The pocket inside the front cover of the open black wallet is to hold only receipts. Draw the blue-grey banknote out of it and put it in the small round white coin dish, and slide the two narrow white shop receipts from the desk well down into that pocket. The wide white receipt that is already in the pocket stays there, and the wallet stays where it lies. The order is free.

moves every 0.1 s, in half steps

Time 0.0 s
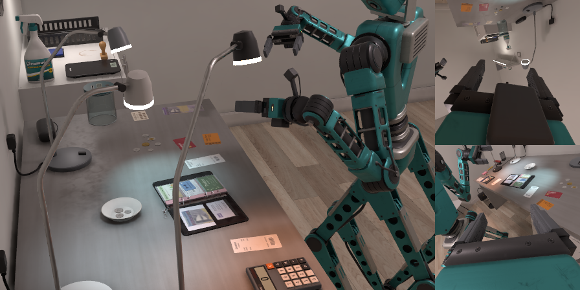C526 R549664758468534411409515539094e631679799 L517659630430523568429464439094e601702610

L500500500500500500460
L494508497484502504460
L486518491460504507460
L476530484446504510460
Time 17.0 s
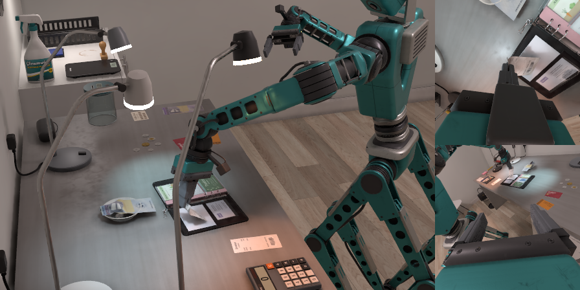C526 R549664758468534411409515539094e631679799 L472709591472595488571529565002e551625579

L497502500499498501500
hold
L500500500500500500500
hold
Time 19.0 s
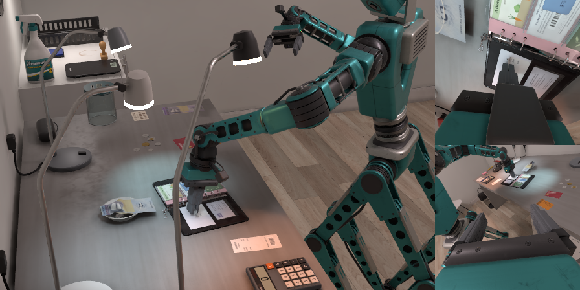C526 R549664758468534411409515539094e631679799 L477724607479597490588523542002e547639581

L526500516507506487500
L522502512505504487500
L515502507505502487500
L508500506
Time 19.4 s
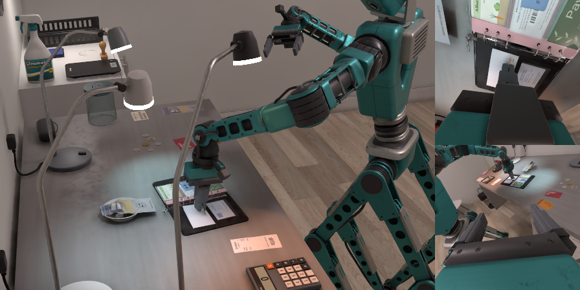C526 R549664758468534411409515539094e631679799 L482724610487599495591514540002e547639581

L503500503
hold
hold
hold
L504498502502500496536
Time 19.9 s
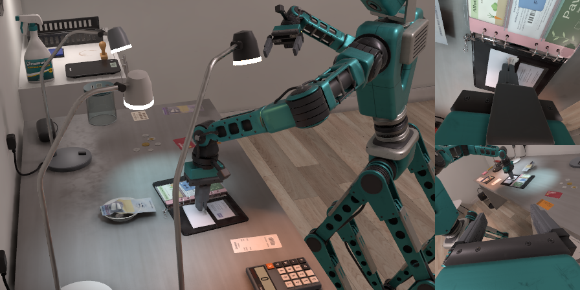C526 R549664758468534411409515539094e631679799 L483724610490599496591511540002e547639581

L508498503503500492500
L510500504503500492500
L513500505503500494500
L514500503
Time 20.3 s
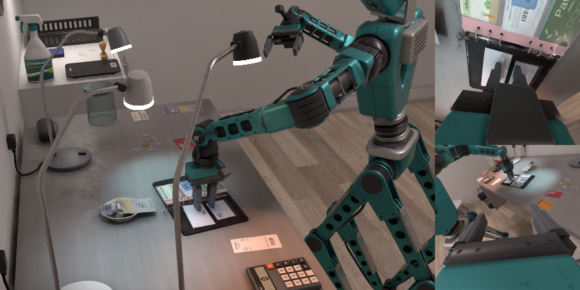C526 R549664758468534411409516539094e631679799 L485724611495600498591506540029e547640581

L515500505
L515500507
L513498505
L507492502
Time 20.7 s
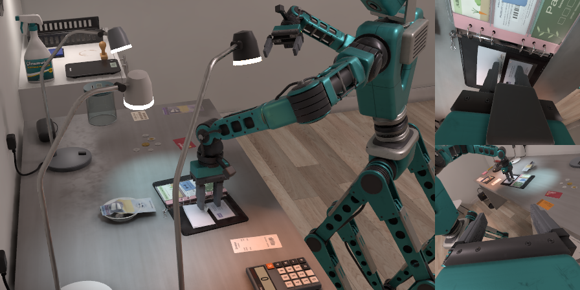C526 R549664758468534411409515539094e631679799 L488723612495600498591506540038e548636580

L500482497
L500452483494504511500
L507428466488510522500
L520432434484512526500
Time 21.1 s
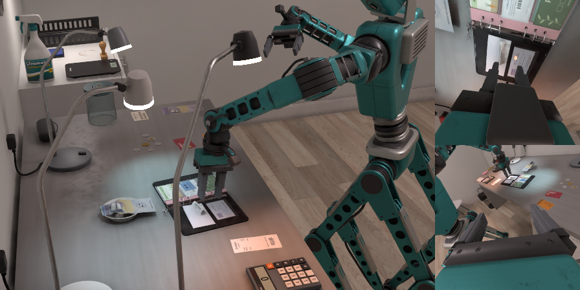C526 R549664758468534411409515538094e631679799 L488714608486599494592516536038e551622580

L531454407482514525500
L538484395486514514500
L544512395490514498500
L544532401499514482500
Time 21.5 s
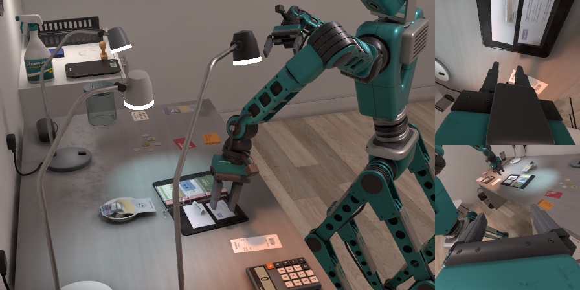C526 R549664758468534411409516538094e631679799 L498711584476596486594526523038e559603582

L542540411509514469500e512536475
L537544432516512468500e506556472
L529544455519512468500
L519530476513510476500
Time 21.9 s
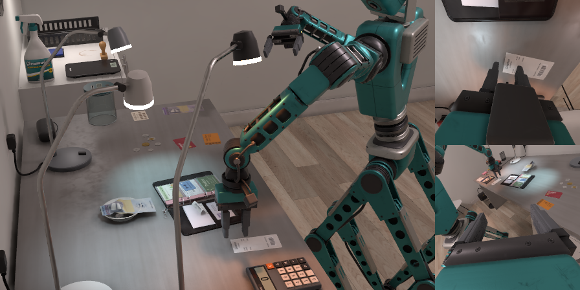C526 R549664758468534411409516539094e631679799 L504719571497600497598504517038e560614577

L507512490
L503502497501500499500
hold
hold
